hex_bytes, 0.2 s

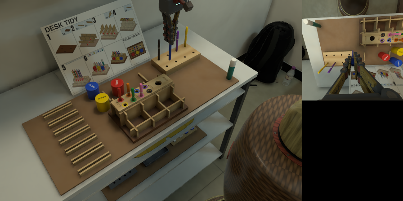R 71 589 872, 0 100 1, -80 1 -60, 7. Base. Camera 1604, -1 74 68, 100 1 0

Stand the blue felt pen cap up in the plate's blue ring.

896A4678F800800800FFB800800800
